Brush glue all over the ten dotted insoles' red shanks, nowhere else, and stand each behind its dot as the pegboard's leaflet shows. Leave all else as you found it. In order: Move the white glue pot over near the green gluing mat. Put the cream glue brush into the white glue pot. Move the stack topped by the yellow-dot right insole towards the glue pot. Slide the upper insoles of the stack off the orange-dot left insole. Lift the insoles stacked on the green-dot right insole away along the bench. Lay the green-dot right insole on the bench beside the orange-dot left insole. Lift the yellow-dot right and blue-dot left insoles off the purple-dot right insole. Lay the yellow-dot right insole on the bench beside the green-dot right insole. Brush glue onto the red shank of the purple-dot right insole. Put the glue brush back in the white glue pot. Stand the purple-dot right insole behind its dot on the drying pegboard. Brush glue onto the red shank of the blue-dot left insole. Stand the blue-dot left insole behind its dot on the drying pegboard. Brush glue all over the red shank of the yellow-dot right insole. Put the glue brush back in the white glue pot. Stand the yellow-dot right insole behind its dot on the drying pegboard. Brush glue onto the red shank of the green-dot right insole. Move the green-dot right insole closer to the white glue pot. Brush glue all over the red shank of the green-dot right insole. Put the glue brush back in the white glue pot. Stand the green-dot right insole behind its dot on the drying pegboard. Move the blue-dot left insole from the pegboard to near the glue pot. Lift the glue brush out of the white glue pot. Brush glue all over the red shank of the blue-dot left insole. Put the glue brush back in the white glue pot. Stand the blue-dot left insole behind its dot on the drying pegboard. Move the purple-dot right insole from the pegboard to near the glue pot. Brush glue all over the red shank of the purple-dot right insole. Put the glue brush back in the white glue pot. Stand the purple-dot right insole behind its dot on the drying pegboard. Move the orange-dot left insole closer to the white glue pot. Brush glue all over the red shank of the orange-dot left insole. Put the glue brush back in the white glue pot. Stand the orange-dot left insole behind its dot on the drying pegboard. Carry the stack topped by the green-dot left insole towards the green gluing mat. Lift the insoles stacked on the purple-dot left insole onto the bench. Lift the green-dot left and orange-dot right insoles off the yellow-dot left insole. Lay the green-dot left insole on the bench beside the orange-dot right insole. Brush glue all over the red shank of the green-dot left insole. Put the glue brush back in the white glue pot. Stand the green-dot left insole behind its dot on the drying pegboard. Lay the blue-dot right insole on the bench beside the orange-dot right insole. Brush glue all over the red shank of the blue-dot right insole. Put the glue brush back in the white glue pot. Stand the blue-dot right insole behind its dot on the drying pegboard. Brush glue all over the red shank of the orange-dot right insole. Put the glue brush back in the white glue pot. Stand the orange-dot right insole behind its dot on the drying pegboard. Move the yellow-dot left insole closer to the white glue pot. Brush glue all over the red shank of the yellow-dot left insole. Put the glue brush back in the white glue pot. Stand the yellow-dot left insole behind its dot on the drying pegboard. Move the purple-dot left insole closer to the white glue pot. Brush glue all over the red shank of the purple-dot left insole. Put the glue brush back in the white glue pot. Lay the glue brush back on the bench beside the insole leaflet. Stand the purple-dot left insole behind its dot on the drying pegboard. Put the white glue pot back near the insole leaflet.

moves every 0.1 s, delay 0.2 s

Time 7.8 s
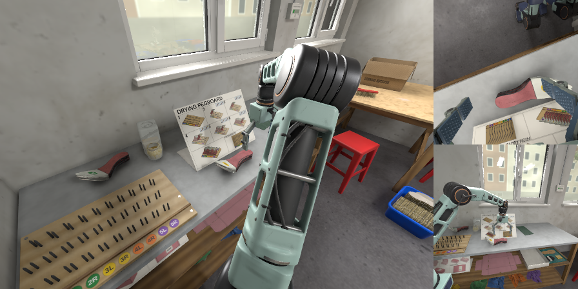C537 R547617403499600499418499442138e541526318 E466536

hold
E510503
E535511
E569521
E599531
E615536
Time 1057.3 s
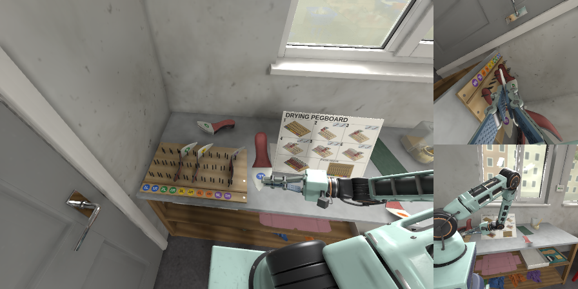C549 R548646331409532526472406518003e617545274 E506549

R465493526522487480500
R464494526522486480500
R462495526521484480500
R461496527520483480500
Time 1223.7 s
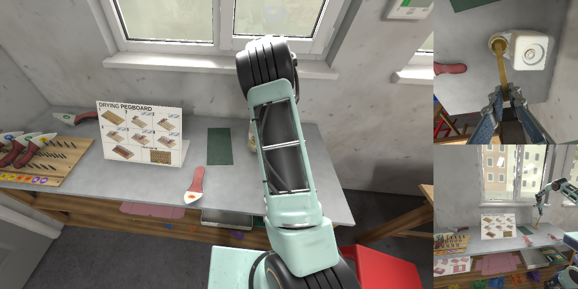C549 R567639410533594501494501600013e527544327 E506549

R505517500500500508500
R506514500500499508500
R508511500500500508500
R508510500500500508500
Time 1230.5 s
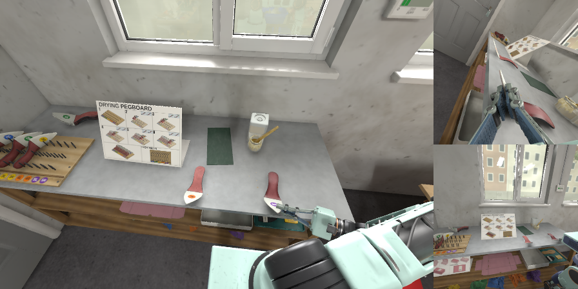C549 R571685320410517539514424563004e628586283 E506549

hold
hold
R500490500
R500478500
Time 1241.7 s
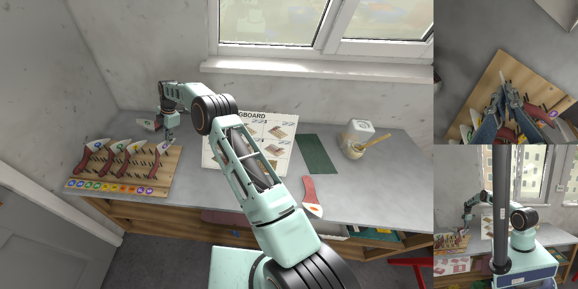C549 R443669396481598492568507427003e504573332 E506549

R500512500
R500507500
hold
hold
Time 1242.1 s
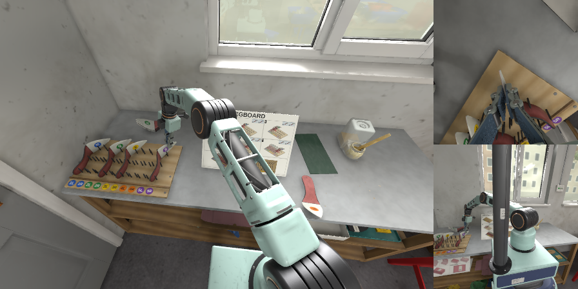C549 R443675396481598492569507428003e503577333 E506549

R500501500500500500510
R500501500500500500507
hold
hold
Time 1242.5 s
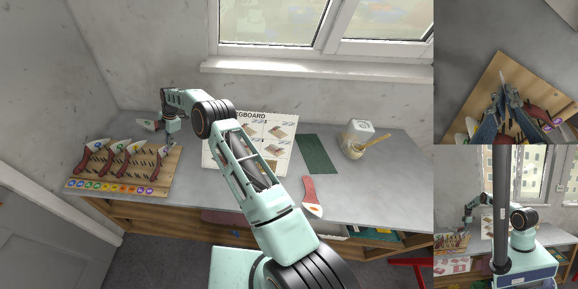C549 R443676396480598491569508428007e503577333 E506549

R500494500
R500485500
R505476498500503500500
R515469493500509501500
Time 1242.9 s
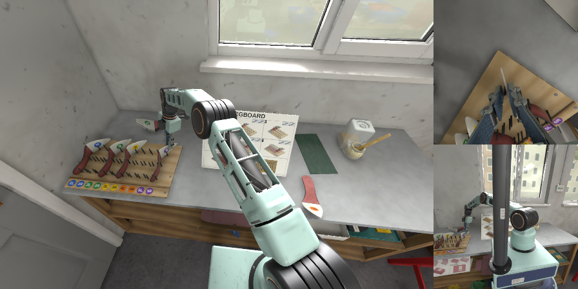C549 R443675396480598492569508428013e503576333 E506549

R527469487499515503515
R537478481499521504500
R543486477498525505500
R550488474497528506500e537448477
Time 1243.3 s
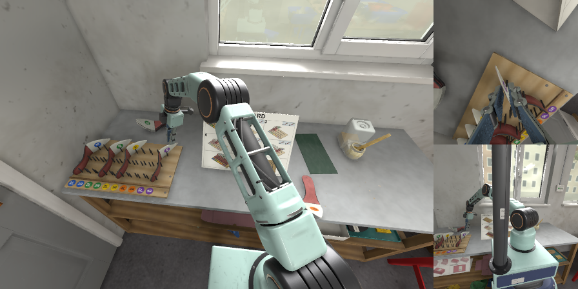C549 R450663393477597494558509419013e510558330 E506549

R555490471496530507500e538454475
R556492470495532509500e542461475
R556493470494531510500
R558494470493531510500
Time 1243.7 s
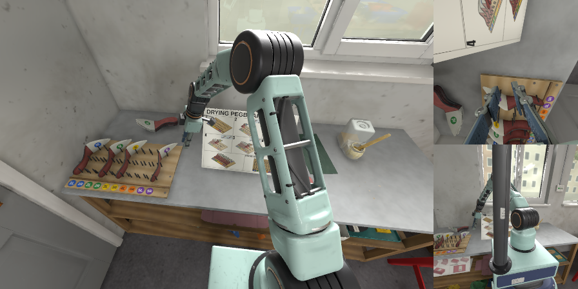C549 R471657382468595504518510402028e527535320 E506549

R556495470492530511500
R556497470491529512500
R557497471491529513500
R557498471491528514500e549495471
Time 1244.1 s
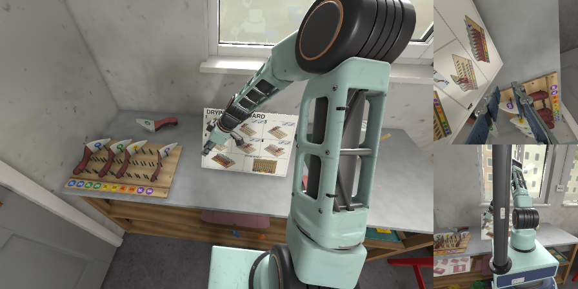C549 R496654370457589514469501405028e549523309 E506549

R557499470490528514500e544497470
R557500471489528515500e540500471
R556501472488527516500
R556502471488526517500
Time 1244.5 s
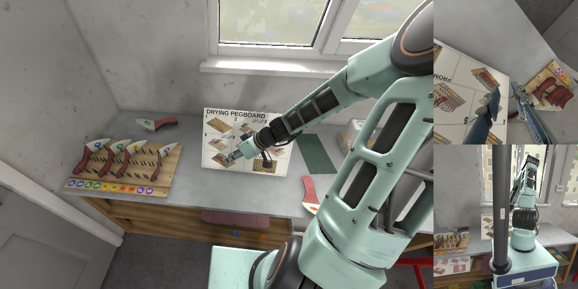C549 R521652357448582524433479429028e572520297 E506549

R557502470488525518500
R557504470487524519500
R557505471486523519500
R556506471486523519500
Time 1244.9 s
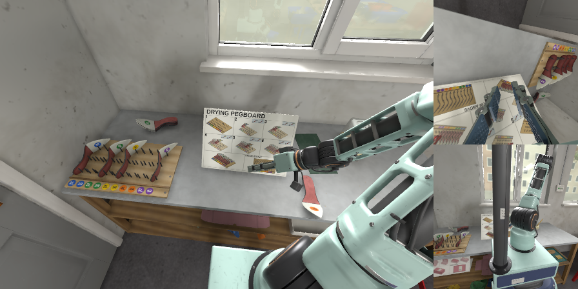C549 R546652345440573533420450466028e586521286 E506549

R556507471485522519500
R556509471485521520500
R557510471484520521500
R556510470484519522500
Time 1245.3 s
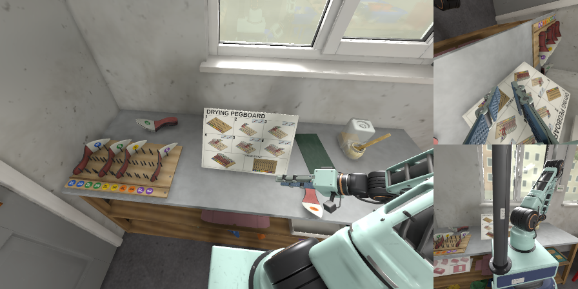C549 R572655333433562542434425506028e600529279 E506549

R556511471484518523500
R556514471484517523500
R554518472484516523500
R548526475485514521500
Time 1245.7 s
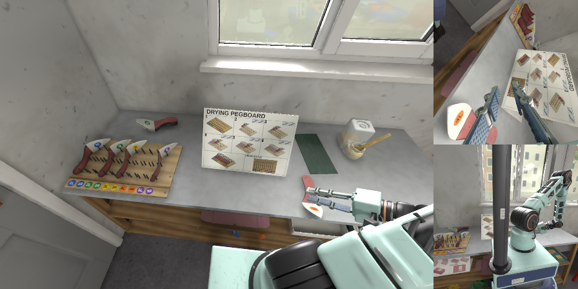C549 R594658322429551548464415537028e615543275 E506549

R539533481488510516500
R523531489493506509500
R508525497497503503500
R501514501499501500500
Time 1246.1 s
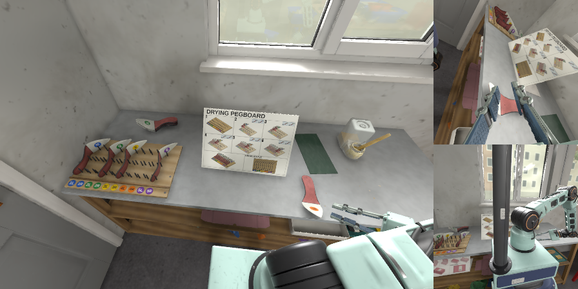C549 R618669310425538554506422562028e627565271 E506549

hold
hold
hold
R496507502500500500497
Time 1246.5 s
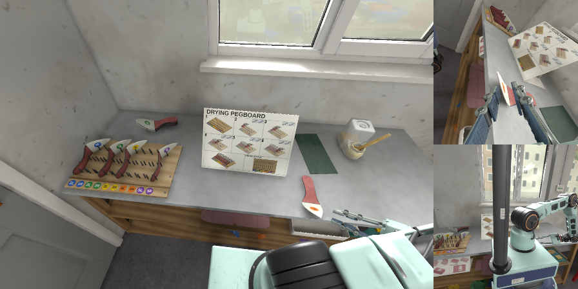C549 R620676309425537555510424564028e629573270 E506549

R492514504500499500500
R487516508
R484514511
R484511511
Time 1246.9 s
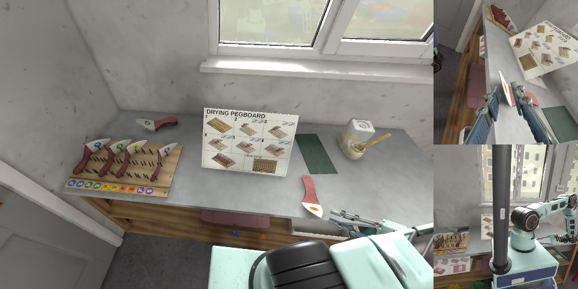C549 R618679310425537555510424564025e630575271 E506549

R487508510
R493504506
hold
hold
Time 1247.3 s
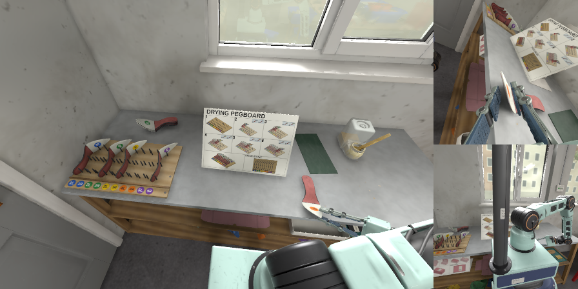C549 R612684315425537555509424564025e630577274 E506549

R500499500500500500475
R500500500
hold
hold
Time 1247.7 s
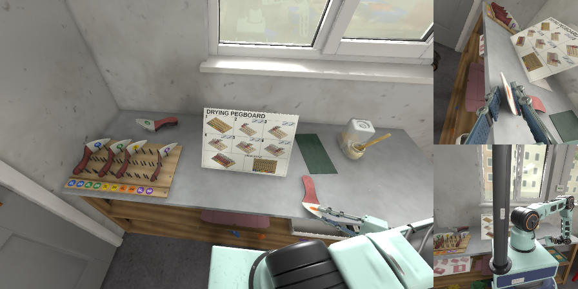C549 R611684315425537555509424564025e630577274 E506549

hold
hold
hold
hold
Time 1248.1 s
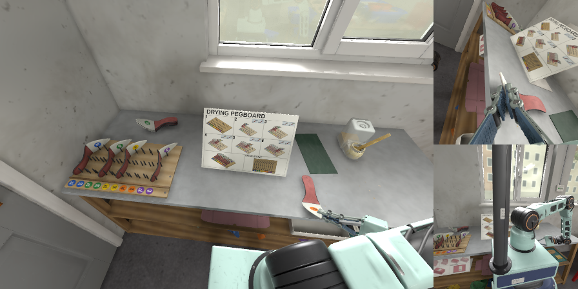C549 R611684315425537555509424564003e630577274 E506549

R500491500
R503483500
R518484501500496500500
R533490502500493500500
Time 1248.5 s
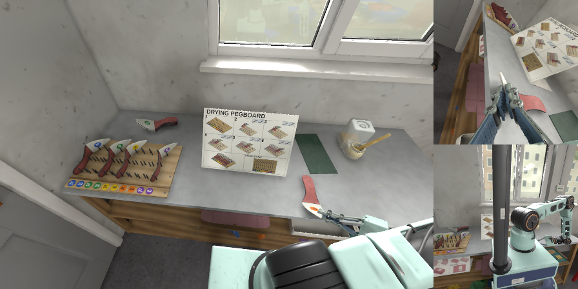C549 R611683315425537555510424564003e629576274 E506549

R533495502500493500500
R522499501500496500500
R511500501
hold
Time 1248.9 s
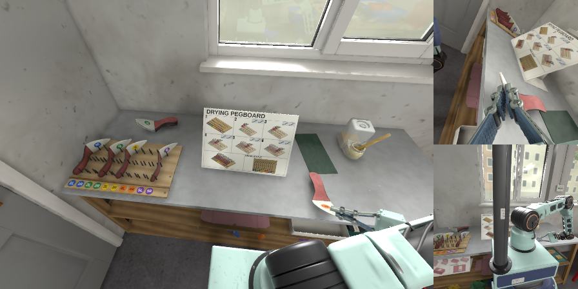C549 R621678316422538549504424565003e629577275 E506549

hold
hold
hold
B500498500
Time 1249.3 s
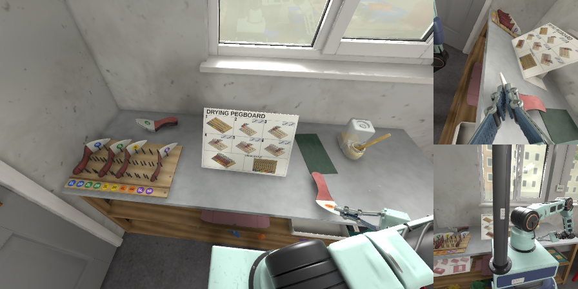C549 R625678316421538548503424565003e630580276 E506549

B500493500
B499488500
B499484500
B499481500
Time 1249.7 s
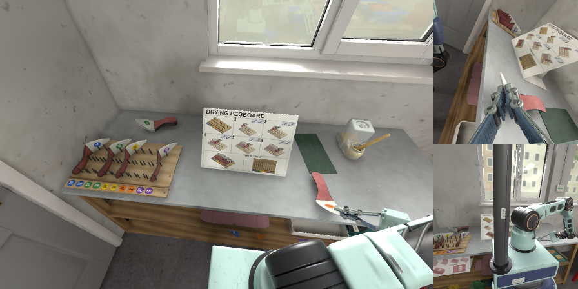C549 R625677316421538548503424565003e630579275 E506549

B499477500
B499472500
B499469500
B499467500
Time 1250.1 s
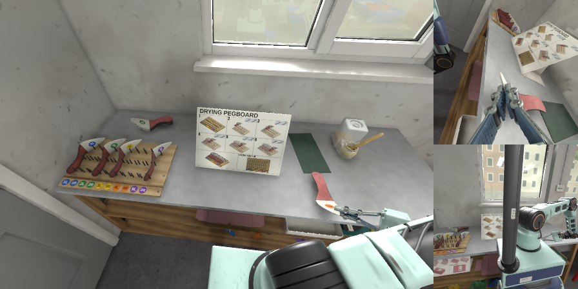C549 R625678316421538548503424565003e630579275 E506549

B498466500
B498465500
B498464500
B499463500
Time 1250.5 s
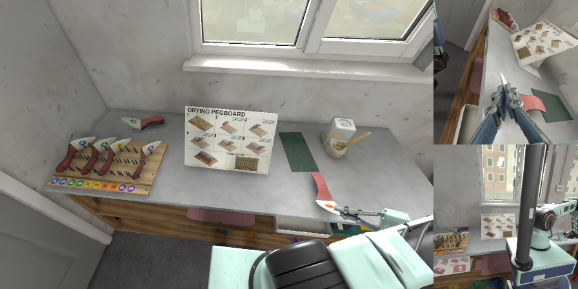C549 R625678316421538548503424565003e630580275 E506549

B499464500
R500500500 B498465500
B498466501
B499467501
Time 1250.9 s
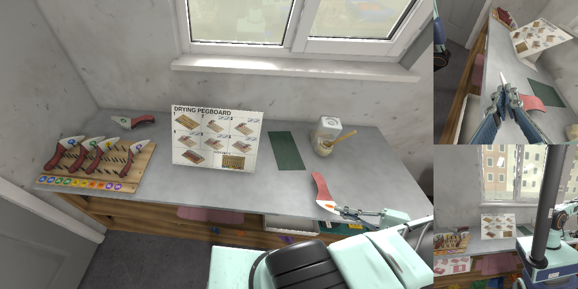C549 R625678316421538548503424565003e630580276 E506549

B499470500
B499474500
B499477500
B499481500
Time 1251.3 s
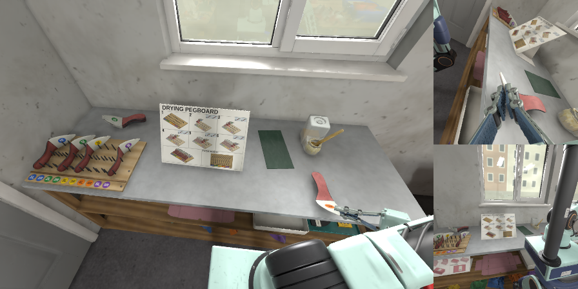C549 R625678316421538548503424565003e631580275 E506549

B499485500
B499489500
B500494500
hold
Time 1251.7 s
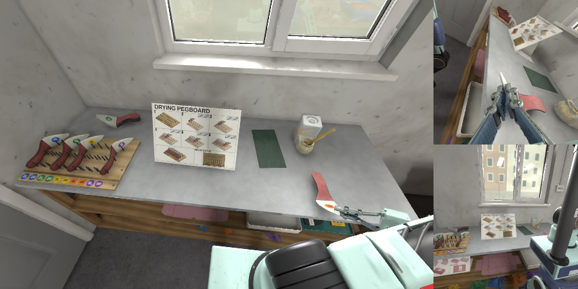C549 R625678316420538548503424565003e630580275 E506549

hold
hold
hold
R501503500
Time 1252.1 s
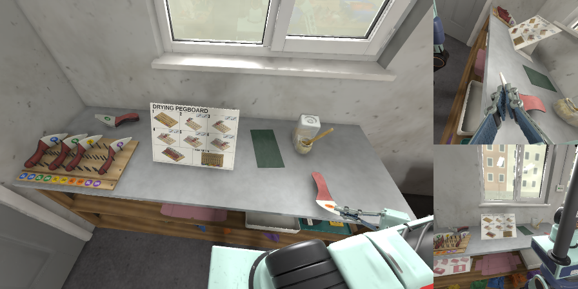C549 R625678316421538548503424565003e630580275 E506549

R502506499501500500500
R501510499
R500511500
R500510500
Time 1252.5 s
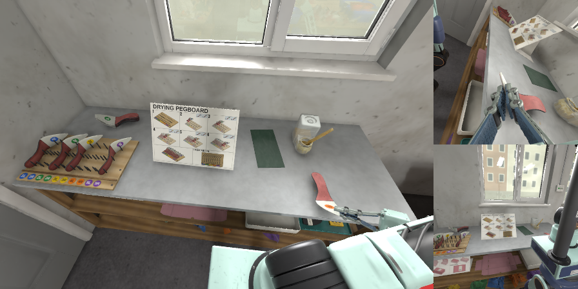C549 R625679316420537548503424565003e630581275 E506549

R501508500
R500505500
hold
hold
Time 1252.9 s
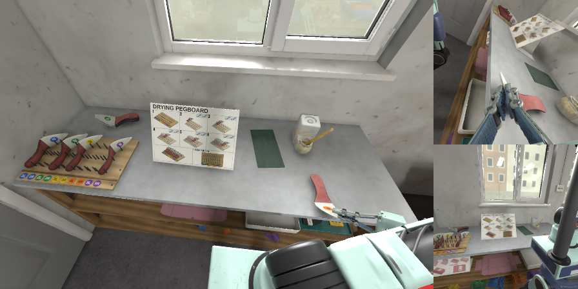C549 R626683316420537548503424564003e631586275 E506549

hold
hold
R500500500500500500518
hold
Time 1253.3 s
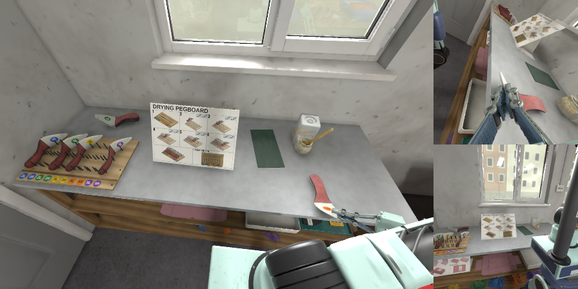C549 R626684316421537548503424564003e631586275 E506549

hold
hold
hold
hold
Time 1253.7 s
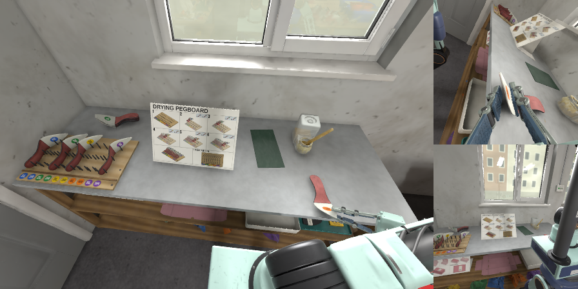C549 R626684316421537548503424565019e631586275 E506549

R504498498
R510495493
R519488490500500500522
R527479489
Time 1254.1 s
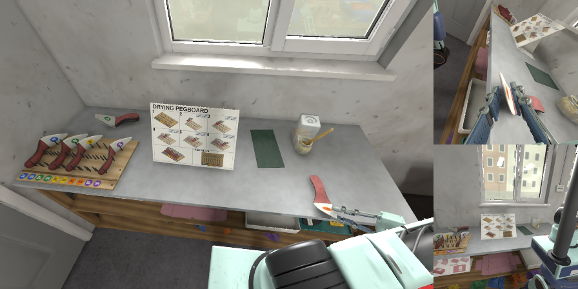C549 R626683316421537548503424564024e631586275 E506549

R523470500497500498500
R510462521492501495500
R496461540489501493500
R486465548488501491500
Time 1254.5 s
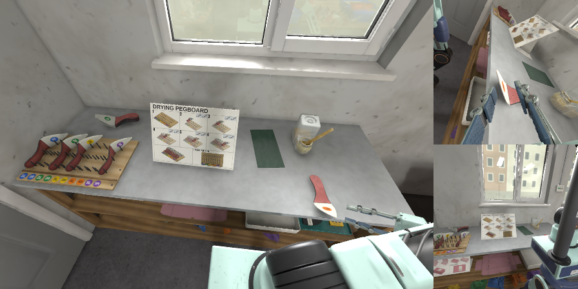C549 R636675313421539547502425566046e631583273 E506549

R480469550487502490500
R477472551487502490500
R476475550488502490500
R475475552488503490500
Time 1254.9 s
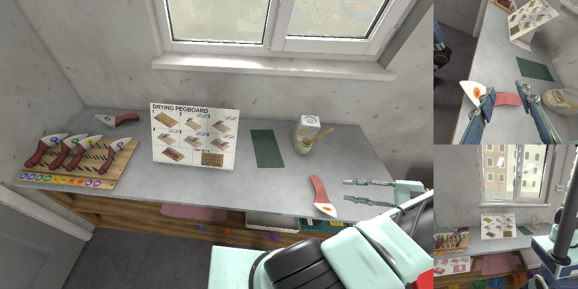C549 R631659332429557540495438578046e619558286 E506549

R474477551488503489500
R472478552488503489500
R471481551488504489500
R470483552488504489500
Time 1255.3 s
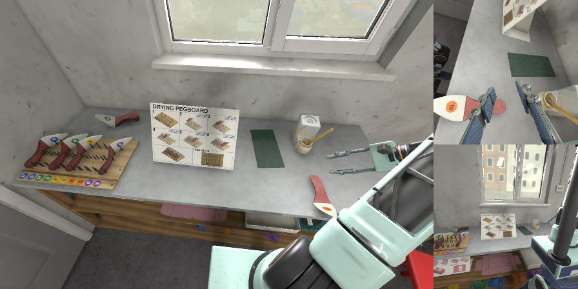C549 R619648354441575530489455589046e601541299 E506549

R469485550489504489500
R468486551490504489500
R466488550490504488500
R466490550490505488500
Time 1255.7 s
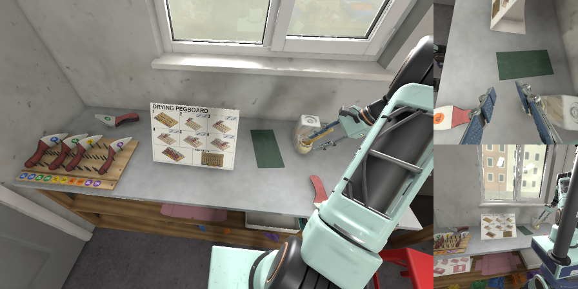C549 R606641377456588518488475596046e582535310 E506549

R465492549491505489500
R465495546492505489500
R469498538493504491500
R478500525496502494500
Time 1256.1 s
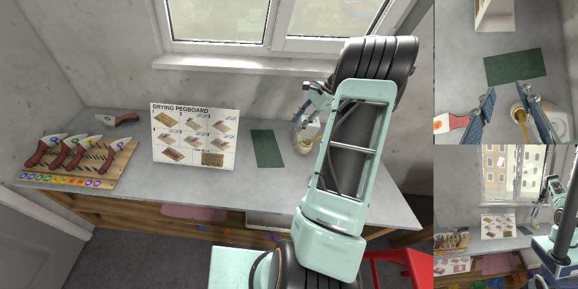C549 R592636396472596507491490599046e566540323 E506549

R489501513498501497500
hold
R500500501
hold
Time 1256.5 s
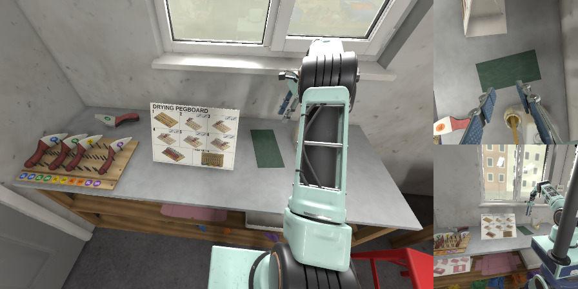C549 R580636410484599499495501600046e558550331 E506549

hold
B500499500
B500496500
B500492500
